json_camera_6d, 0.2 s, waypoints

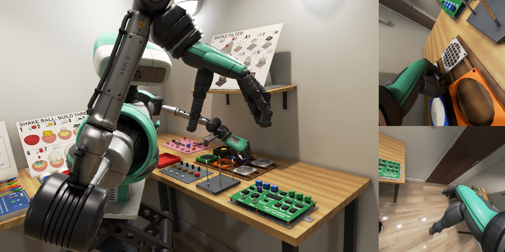R 63 -7 481, 9 97 21, 99 -10 4, 96, tips 15 -12 123, 21 106 124, 4 106 125, -13 107 122, -28 104 102. L 250 167 1297, 40 83 40, -67 -3 74, 8, tips 15 -31 125, 16 -64 126, 6 -43 74, -10 -40 66, -22 -39 59. Base. Camera 486, -9 -97 -21
{"right": {"position": [0.063, -0.007, 0.481], "rotation": [-0.060, -0.201, 0.978, 0.994, -0.098, 0.041], "gripper": 0.096, "thumb": [0.015, -0.012, 0.123], "index": [0.021, 0.106, 0.124], "middle": [0.004, 0.106, 0.125], "ring": [-0.013, 0.107, 0.122], "little": [-0.028, 0.104, 0.102]}, "left": {"position": [0.250, 0.167, 1.297], "rotation": [-0.622, 0.560, -0.547, -0.675, -0.029, 0.738], "gripper": 0.008, "thumb": [0.015, -0.031, 0.125], "index": [0.016, -0.064, 0.126], "middle": [0.006, -0.043, 0.074], "ring": [-0.010, -0.040, 0.066], "little": [-0.022, -0.039, 0.059]}, "base": [0.000, 0.000, 0.000]}

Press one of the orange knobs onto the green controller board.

{"right": {"position": [0.063, -0.007, 0.481], "rotation": [-0.060, -0.201, 0.978, 0.994, -0.098, 0.041], "gripper": 0.096, "thumb": [0.015, -0.012, 0.123], "index": [0.021, 0.106, 0.124], "middle": [0.004, 0.106, 0.125], "ring": [-0.013, 0.107, 0.122], "little": [-0.028, 0.104, 0.102]}, "left": {"position": [0.250, 0.167, 1.297], "rotation": [-0.622, 0.560, -0.547, -0.675, -0.029, 0.738], "gripper": 0.001, "thumb": [0.015, -0.036, 0.125], "index": [0.016, -0.058, 0.126], "middle": [0.006, -0.043, 0.075], "ring": [-0.010, -0.040, 0.065], "little": [-0.021, -0.039, 0.059]}, "base": [0.000, 0.000, 0.000]}
